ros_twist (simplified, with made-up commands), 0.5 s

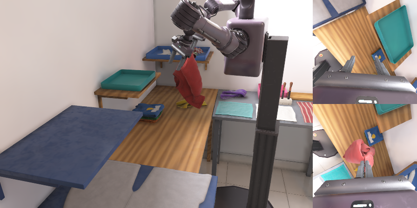R 409 -209 1281, 33 7 -94, 93 -18 31, 2. L 385 157 1267, 42 2 -91, 82 -45 36, 60. Base. Camera -121 1445 1624, 40 -83 -39, -91 -42 -3

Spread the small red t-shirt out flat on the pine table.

right_twist: {linear: {x: -0.012, y: 0.018, z: 0.007}, angular: {x: -0.01, y: -0.01, z: 0.00}}
right_gripper: {position: 0.000}
left_twist: {linear: {x: -0.012, y: 0.017, z: 0.002}, angular: {x: -0.01, y: -0.01, z: 0.00}}
left_gripper: {position: 0.060}
cmd_vel: {linear: {x: -0.166, y: 0.137}, angular: {z: 0.265}}
